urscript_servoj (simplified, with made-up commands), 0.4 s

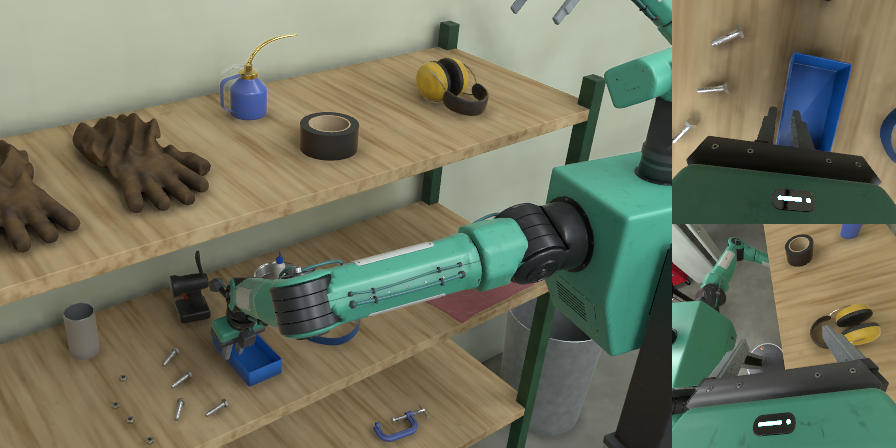R joints 117 30 -69 77 -39 90 -30, 523 -48 1626, -18 71 -68, 98 18 -7, 110. L joints 23 84 -54 89 -105 40 23, 491 659 932, 33 8 -94, 21 -98 0, 22. Torso joints 810. Camera -849 1052 2085, 78 -37 -51, -40 -91 4
right: servoj([2.0471, 0.5239, -1.2084, 1.3353, -0.6759, 1.5790, -0.5252])
right: rq_move(0)
left: servoj([0.4019, 1.4737, -0.9498, 1.5581, -1.8280, 0.6968, 0.3981])
left: rq_move(204)
set_torso([0.810])

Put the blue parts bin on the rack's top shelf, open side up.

right: servoj([2.0471, 0.5247, -1.2081, 1.3364, -0.6756, 1.5788, -0.5249])
left: servoj([0.4011, 1.4176, -0.9516, 1.4985, -1.8490, 0.6885, 0.3810])
